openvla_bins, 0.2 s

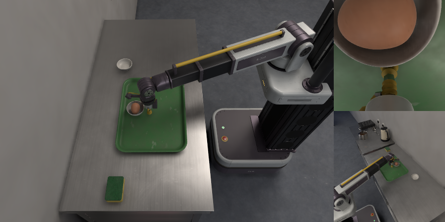R -85 7 1187, 1 56 83, 0 -83 56, 40. Camera 990, -1 -56 -83

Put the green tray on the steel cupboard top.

128 116 110 128 128 128 255
